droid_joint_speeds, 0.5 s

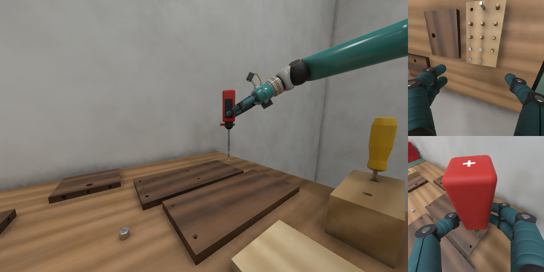R joints 143 122 -126 105 145 -39 30, 524 -406 209, 63 57 -52, 67 -75 -1, 35, tips 0 -27 145, 12 25 146, -12 25 146. L joints 134 78 -124 75 -41 68 97, 579 339 129, 1 -33 -94, 0 94 -33, 101, tips 0 59 145, 12 -58 147, -12 -58 147. Torso joints 392. Base. Camera 173 -52 197, 82 -56 -14, -56 -83 0

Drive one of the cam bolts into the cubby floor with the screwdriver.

[0.00, -0.06, -0.08, -0.01, 0.08, 0.08, -0.09, 0.84, 0.000, 0.000, 0.000, 0.000, 0.000, 0.000, 0.000, 0.002, 0.001, 0.00, 0.00, 0.00, 0.00, 0.00, 0.00, 0.00, 0.20, 0.000, 0.000, 0.000, 0.000, 0.000, 0.000, 0.000, 0.000, 0.000, 0.000, 0.000, 0.000, 0.000]
